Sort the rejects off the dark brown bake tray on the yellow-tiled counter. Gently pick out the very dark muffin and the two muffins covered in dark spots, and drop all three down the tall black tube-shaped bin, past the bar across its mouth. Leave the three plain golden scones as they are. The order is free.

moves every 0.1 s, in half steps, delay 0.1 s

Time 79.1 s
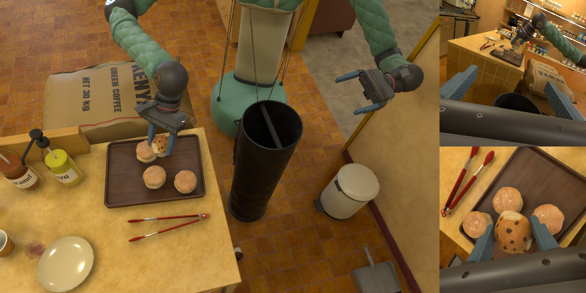C558 R463690368481588456414506551056e416670501 L601671405405507469468486594110e701731520

R598510562505480501500
R595512562505480501500
R601516563505480501500
R595516562503482501500
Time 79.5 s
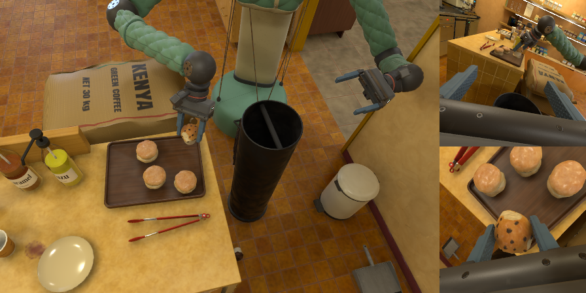C558 R484693381486589457408504539056e417674502 L600671405405507469468486594110e701731520

R598516562503482501500
R596516563504482502500
R598518562504482502500
R595518562503484501500
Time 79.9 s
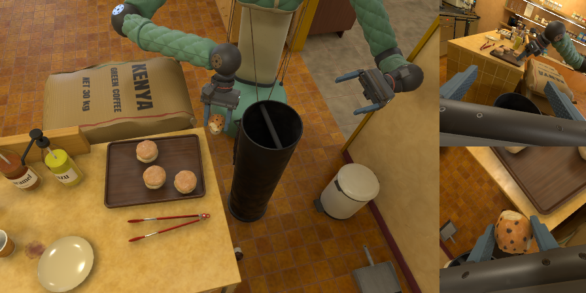C558 R505697393490590457404502527056e421678500 L601671405405507469468486594110e701731520

R596518563504484500500
R593520561503488501500
R591530558503492501500
R584542554502494499500
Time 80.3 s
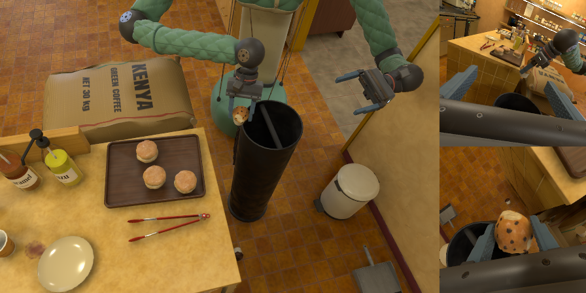C558 R525702406494591458401500516056e427683497 L601671405405507469468486594110e701731520

R567558546
R546564533
R527564521500500500500
R515560514
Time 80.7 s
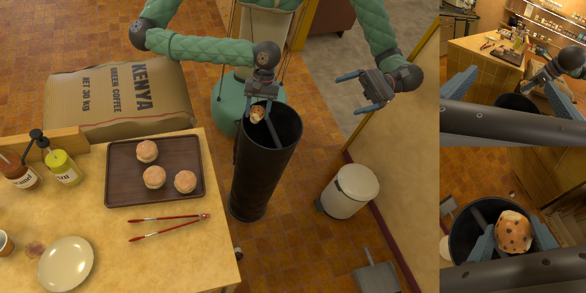C558 R539713415495591459401500513056e434690496 L601671405405507469468486594110e701731520

R506550506
R502540503
R498518501
hold
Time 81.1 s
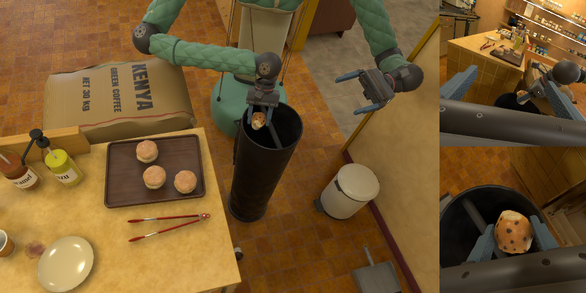C558 R542724416495591459401500513056e436696499 L601671405405507469468486594110e701731520

hold
hold
R499498503500500500529
hold
hold
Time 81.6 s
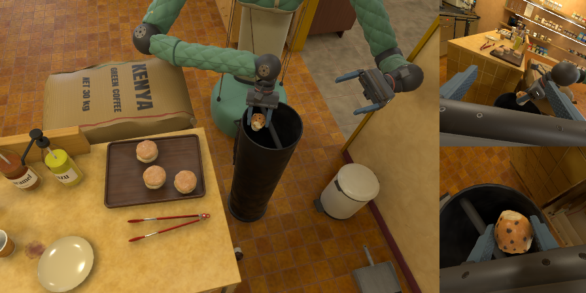C558 R542726416495591459401500513066e436696499 L601671405405507469468486594110e701731520

hold
hold
hold
hold
